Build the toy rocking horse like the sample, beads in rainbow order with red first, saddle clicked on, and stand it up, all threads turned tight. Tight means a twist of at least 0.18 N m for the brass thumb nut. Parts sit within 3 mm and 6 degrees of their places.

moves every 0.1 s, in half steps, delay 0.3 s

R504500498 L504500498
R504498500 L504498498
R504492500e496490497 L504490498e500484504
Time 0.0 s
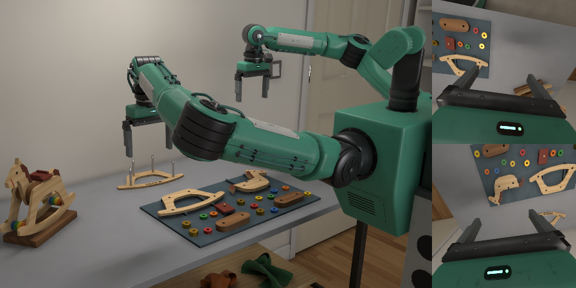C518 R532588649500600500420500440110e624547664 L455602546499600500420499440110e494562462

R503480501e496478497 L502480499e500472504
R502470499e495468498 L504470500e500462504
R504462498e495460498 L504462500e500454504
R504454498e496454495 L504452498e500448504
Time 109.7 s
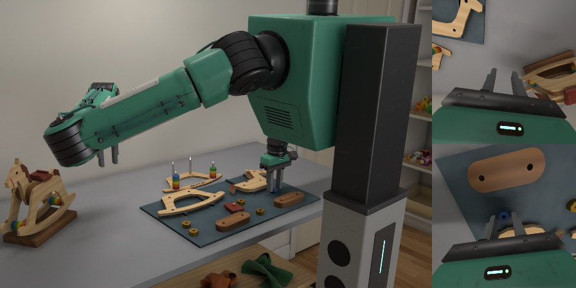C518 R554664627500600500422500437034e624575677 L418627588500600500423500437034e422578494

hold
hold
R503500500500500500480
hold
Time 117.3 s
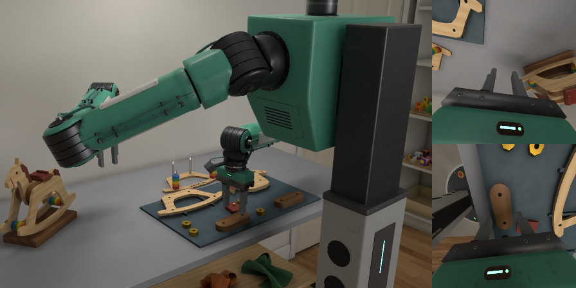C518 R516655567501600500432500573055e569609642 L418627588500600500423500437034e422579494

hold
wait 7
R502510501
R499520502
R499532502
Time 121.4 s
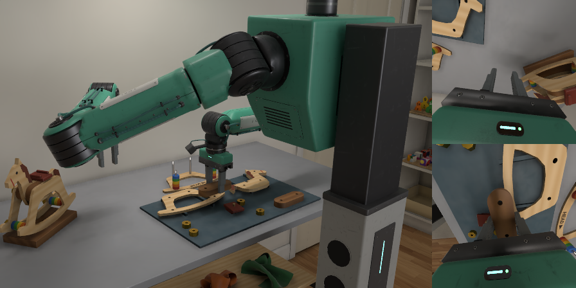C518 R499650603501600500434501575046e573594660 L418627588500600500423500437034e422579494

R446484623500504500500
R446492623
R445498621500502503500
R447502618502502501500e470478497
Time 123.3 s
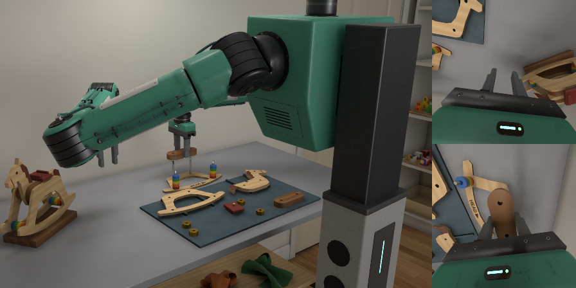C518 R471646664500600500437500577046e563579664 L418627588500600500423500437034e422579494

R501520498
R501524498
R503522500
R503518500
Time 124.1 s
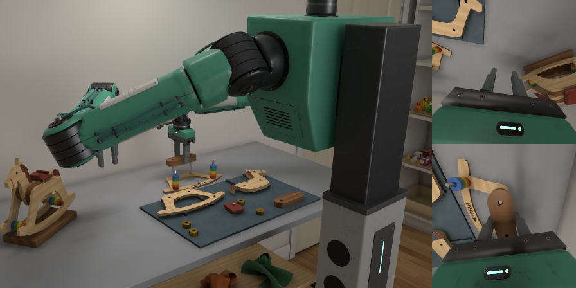C518 R470652664501600500437500577046e562581662 L418627588500600500423500437034e422579494

hold
R503510500
R503522500
R503536500
R503544500
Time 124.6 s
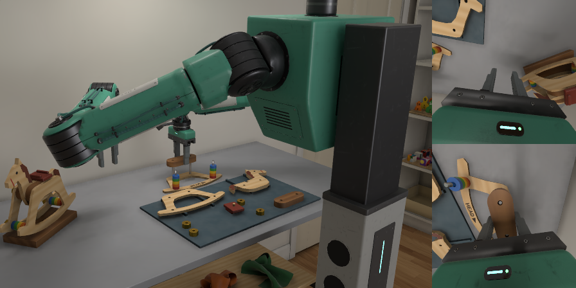C518 R470653664500600500437500577046e562582662 L418627588500600500423500437034e422579494

R501546498
R501542498
R503532500
R503520500500500500510
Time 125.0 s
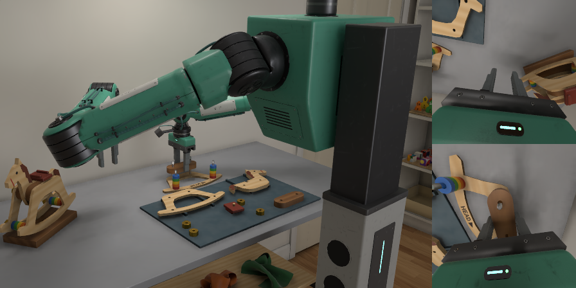C518 R471661664501600500437501577046e561585659 L418627588500600500423500437034e422579494

hold
hold
hold
hold
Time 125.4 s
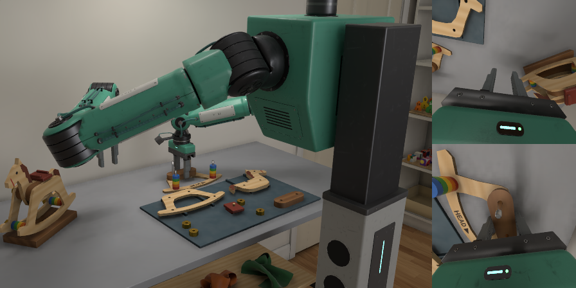C518 R471666664501600500437501577056e560587657 L418627588500600500423500437034e422579494

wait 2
R503486500
R503468500
R502438501
R507418500
R519414495
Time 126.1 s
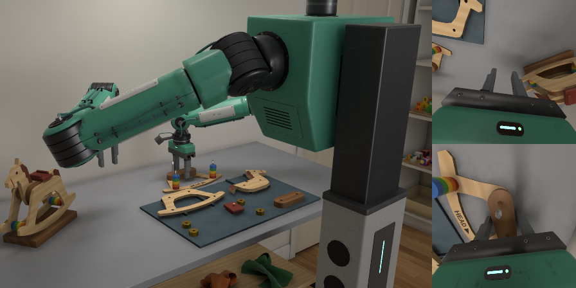C518 R471665664501600500437501577056e560586658 L418627588500600500423500437034e422579494

R539426485500500500521
R570452471e564496534
R598478461
R616496453
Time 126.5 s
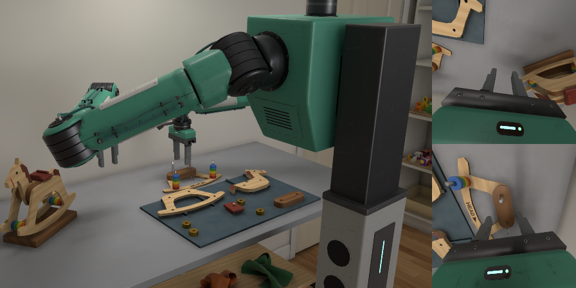C518 R473648663500600500437500577056e566579666 L418627588500600500423500437034e422579494

R623502451
R626508451
R625514449
R623526451
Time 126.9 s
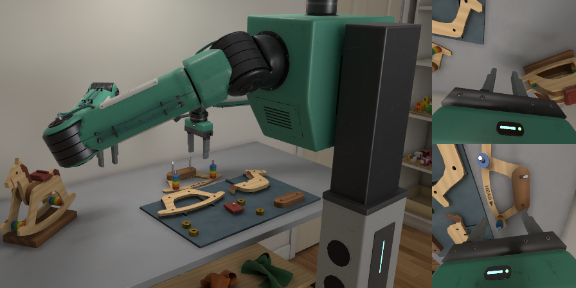C518 R493643655500600501437500577077e587581672 L418627588500600500423500437034e422578494

R622536450
R615542452
R604542456
R580534468
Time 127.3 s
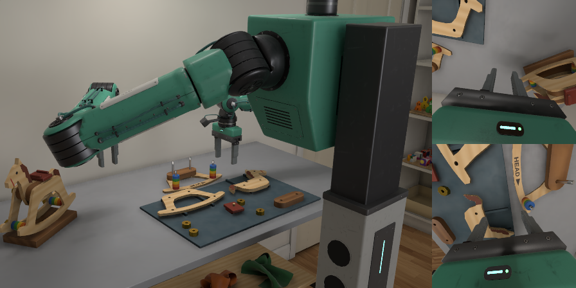C518 R518646645500600500437500577077e608584674 L418627588500600500423500437034e422579494

R554524479
R527512488
hold
hold
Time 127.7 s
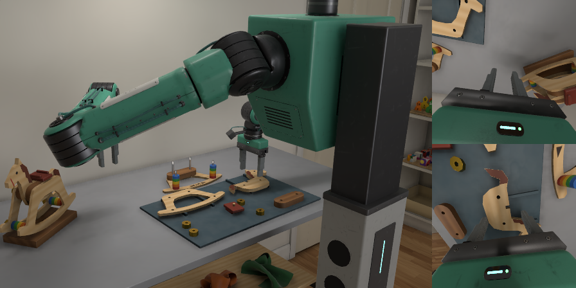C518 R537653637500600500437500577077e622585672 L418627588500600500423500437034e422579494

hold
hold
hold
hold
hold
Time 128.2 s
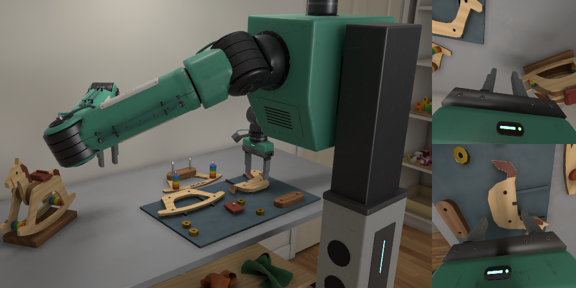C518 R539654636501600500437501577077e623586672 L418627588500600500423500437034e422579494

R502510501
R502518501
R500528500
R500534500
R503534500
R504530498
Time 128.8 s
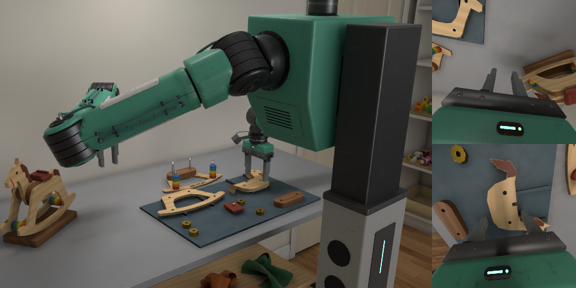C518 R539657636501600500437501577077e623587671 L418627588500600500423500437034e422579494

R501522498
R501514498
hold
hold
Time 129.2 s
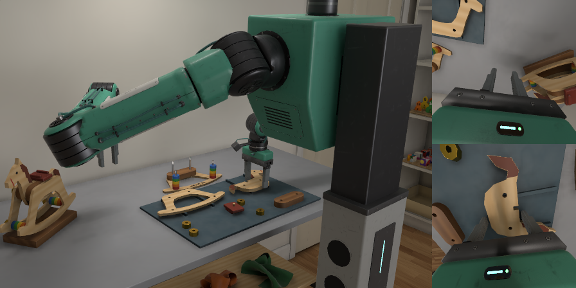C518 R539663636501600500437501577077e623589670 L418627588500600500423500437034e422579494

R500502500499500502481
hold
hold
R503502500
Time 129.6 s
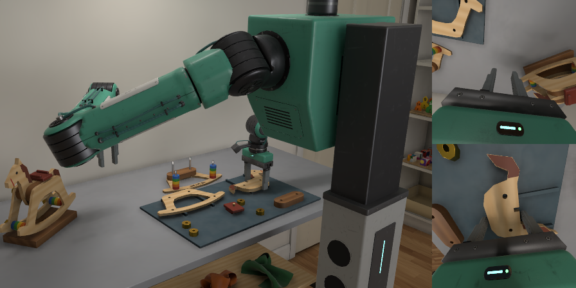C518 R539663636500600500436501577067e623589670 L418627588500600500423500437034e422579494

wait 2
R501490498
R500476500
R486458505
R470446512
R441444525
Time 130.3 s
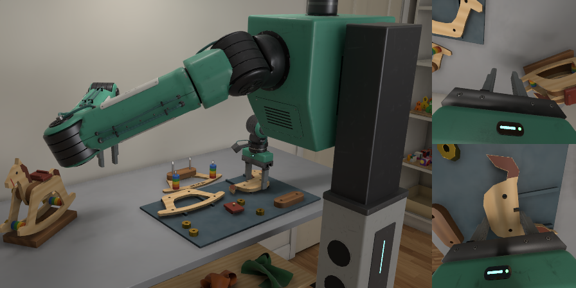C518 R539662636500600499437501577067e623588670 L418627588500600500423500437034e422579494

R415450536
R398458541
R393464544
R391474547
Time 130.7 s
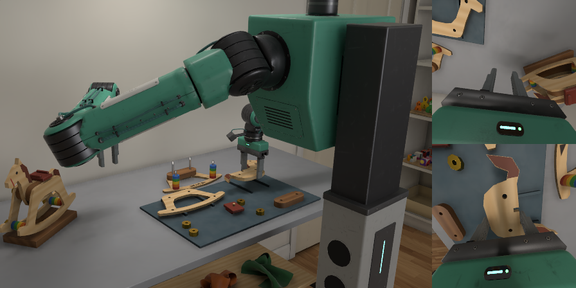C518 R530651640500600499437501577067e614585673 L418627588500600500423500437034e422579494

R389486546502502501500
R388496548
R386500546
R389504546
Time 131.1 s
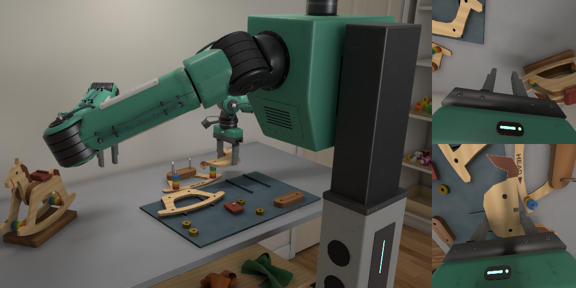C518 R507645650501600499437501577067e594583673 L418627588500600500423500437034e422578494

R399504543
R424504533
R453502522
R479502511
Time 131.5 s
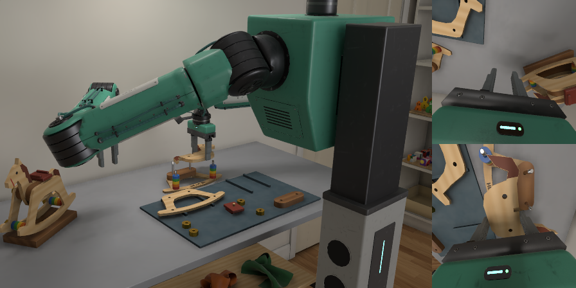C518 R483645659501600499437502578067e573581668 L418627588500600500423500437034e422578494

hold
hold
hold
hold
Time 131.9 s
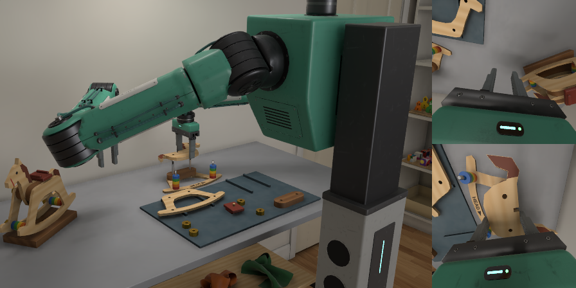C518 R474645663500600499437501578067e566579665 L418627588500600500423500437034e422578494

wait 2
R503502500
R503506500
R501512498501500498500
R501514498
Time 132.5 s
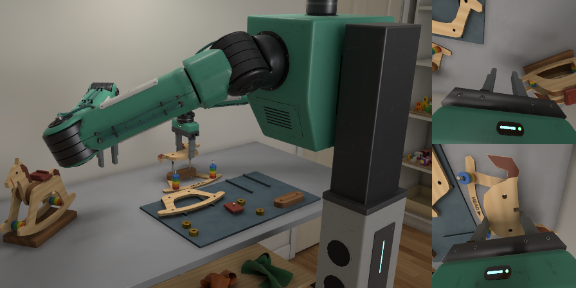C518 R474645663500600500437501578067e566579665 L418627588500600500423500437034e422578494

R501516498
R502518501
R502520501
R503518500
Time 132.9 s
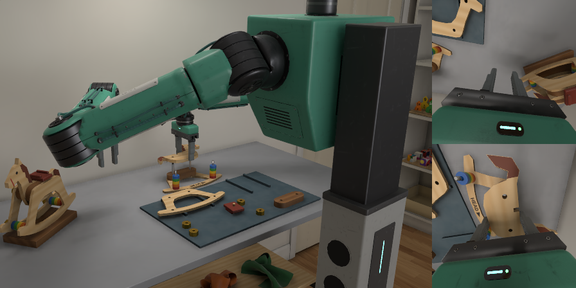C518 R474648663501600500437501578067e566580664 L418627588500600500423500437034e422578494

R503514500
R503508500
hold
hold
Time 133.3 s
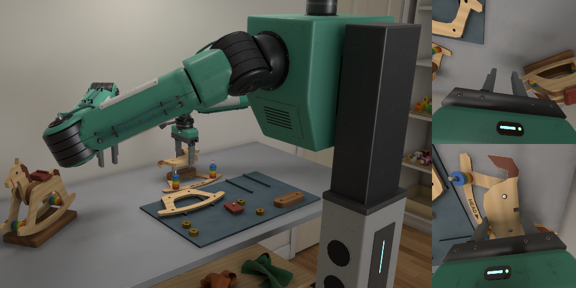C518 R474652663501600500437501578067e565582663 L418627588500600500423500437034e422578494

hold
R503510500
R503522500
R503536500
R503540500
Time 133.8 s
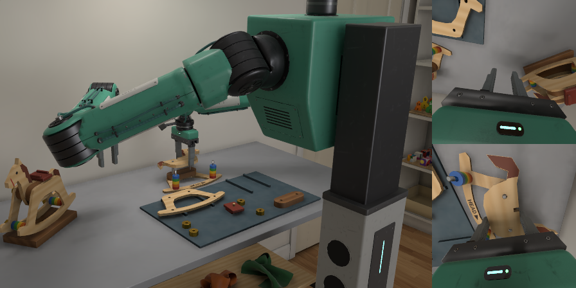C518 R474653663501600500437501578067e565582663 L418627588500600500423500437034e422578494

R503532500
R501520498500498500510
hold
R503502500
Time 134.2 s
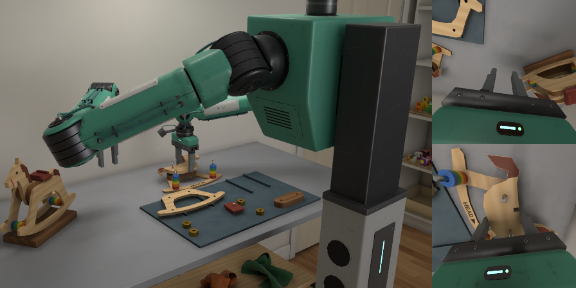C518 R474660663501600500437501578067e564585661 L418627588500600500423500437034e422578494

hold
hold
hold
R503486500
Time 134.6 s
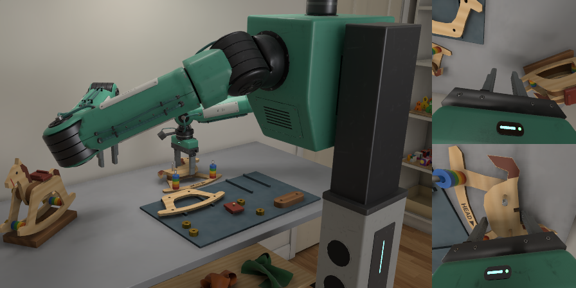C518 R474661663502600500437501577077e564585660 L418627588500600500423500437034e422578494

R503468500
R504442498
R510426493
R532428482
R558448467500500500479
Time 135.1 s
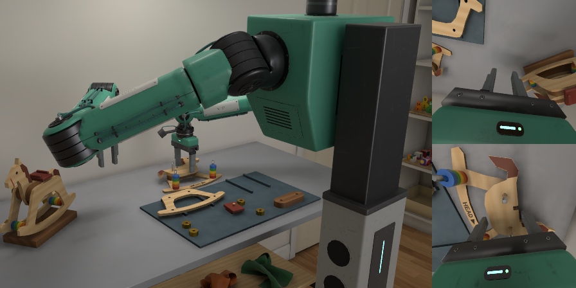C518 R474657663501600500437501577077e565583663 L418627588500600500423500437034e422578494

R585474452e574508529
R605492439
R612504432
R614506431
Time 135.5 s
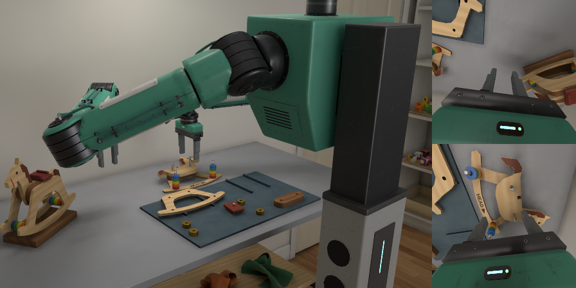C518 R481643659501600500437500577077e576580669 L418627588500600500423500437034e422579494

R615514429
R615518432
R615522432
R614524431
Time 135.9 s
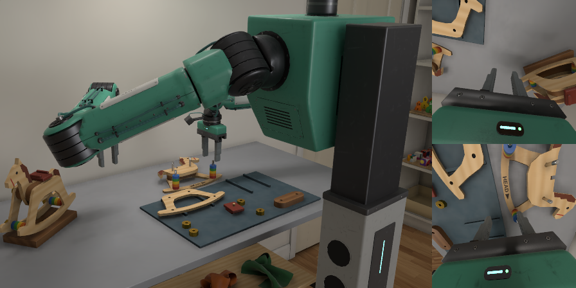C518 R504643645501600501437500577056e594584673 L418627588500600500423500437034e422579494

R612526430499500502500
R612526432
R612526432
R611524434
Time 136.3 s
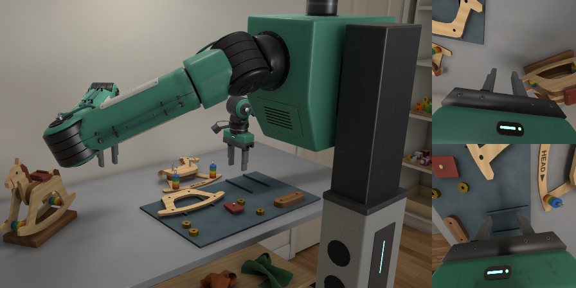C518 R527647631501600500437500577056e612587672 L418627588500600500423500437034e422579494

R605522435
R599522440
R576518453
R552512469
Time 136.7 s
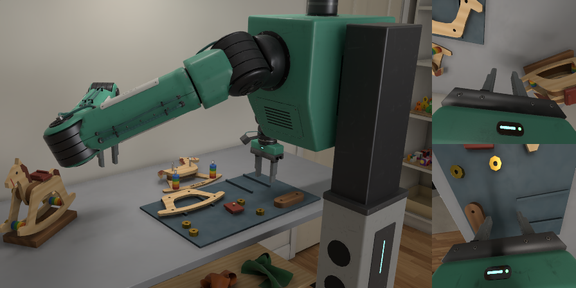C518 R550651617500600500437500577056e628590668 L418627588500600500423500437034e422579494

R524506485
hold
hold
hold
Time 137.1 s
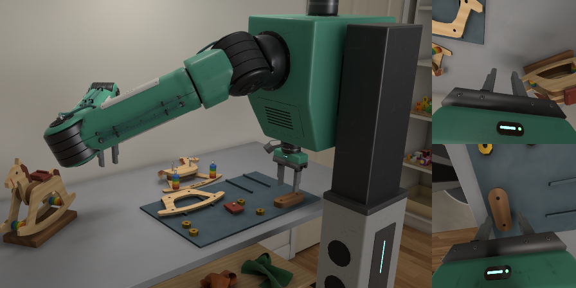C518 R564654608500600500436500577056e637591665 L418627588500600500423500437034e422579494

hold
hold
hold
hold
hold
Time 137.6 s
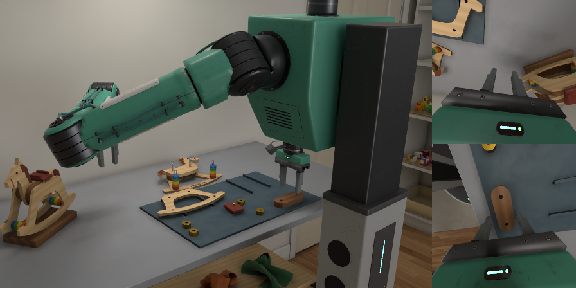C518 R564654608500600500437500577056e636591665 L418627588500600500423500437034e422579494

R501510498
R501520498
R501532498500498500500
R500540500
R501540498
R501534498
R501524498
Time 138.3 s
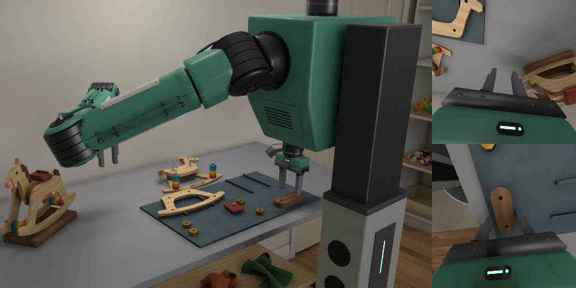C518 R564659608500600500436500577056e636592664 L418627588500600500423500437034e422579494

R503516500
R503510500
hold
hold
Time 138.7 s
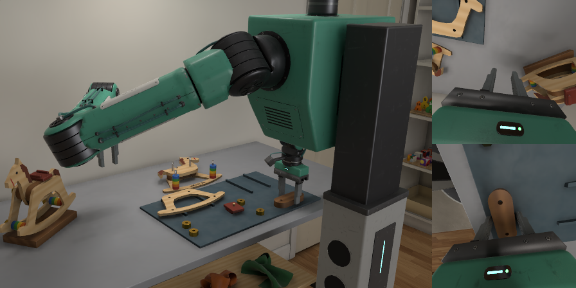C518 R564665608500600500436500577056e636594663 L418627588500600500423500437034e422579494

R500500500500500500481
hold
hold
hold
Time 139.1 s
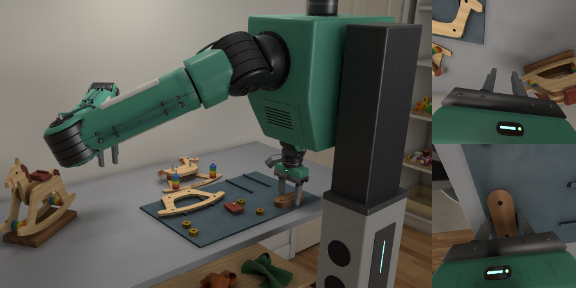C518 R564666608500600500436500577056e637594663 L418627588500600500423500437034e422579494

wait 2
R501490498
R500474500
R484458511
R463450522
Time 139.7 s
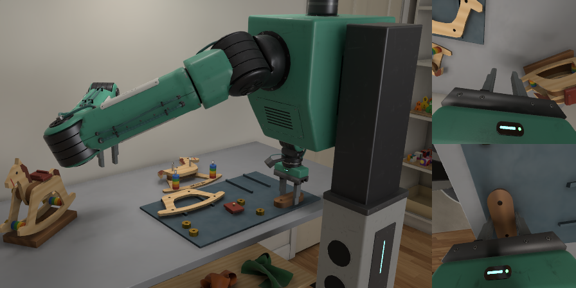C518 R564665608500600500436501577046e636594663 L418627588500600500423500437034e422579494

R428456541e442480529
R405466555e424482530
R388472568e417484527
R385476568e416486521
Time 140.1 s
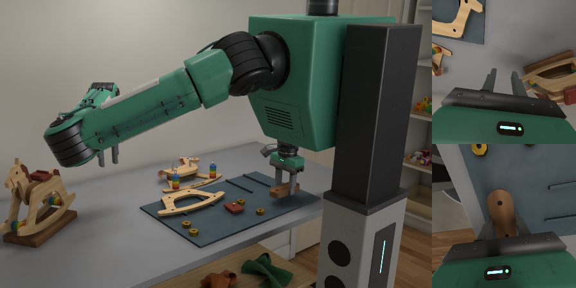C518 R556655613500600500436500577046e631591667 L418627588500600500423500437034e422579494

R384476570
R384476570
R384476570
R384476570502502501500
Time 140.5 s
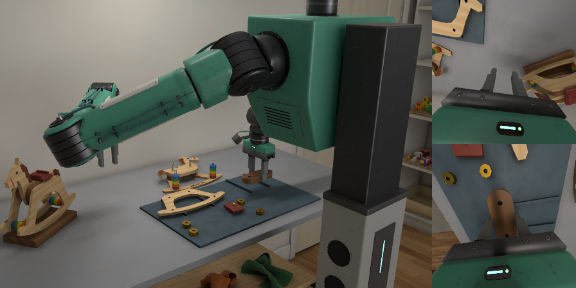C518 R535651625501600499436501577046e618589670 L418627588500600500423500437034e422579494

R385480568
R384486570
R384494570
R385500571
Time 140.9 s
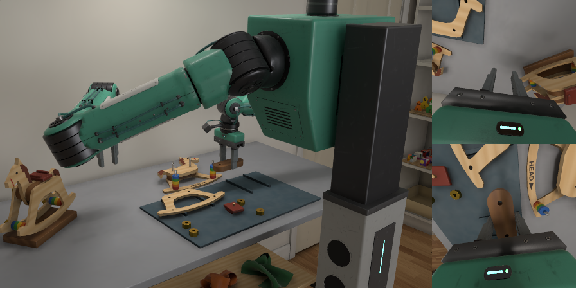C518 R510646640501600500437501577046e599586672 L418627588500600500423500437034e422579494

R389504569
R397506562
R421504548
R450504532
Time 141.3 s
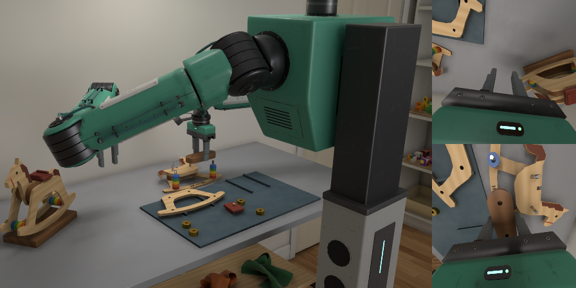C518 R483645656501600499437501577046e574581668 L418627588500600500423500437034e422579494

R479502517
hold
hold
R503502500
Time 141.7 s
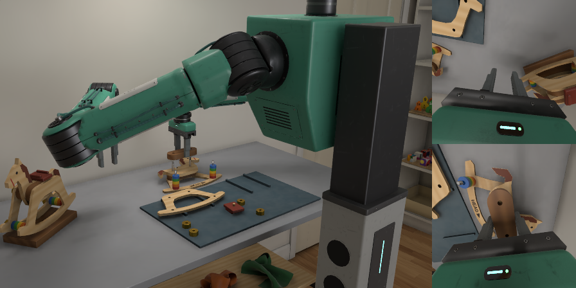C518 R470645664501600500437500577046e563578664 L418627588500600500423500437034e422579494

hold
hold
hold
hold
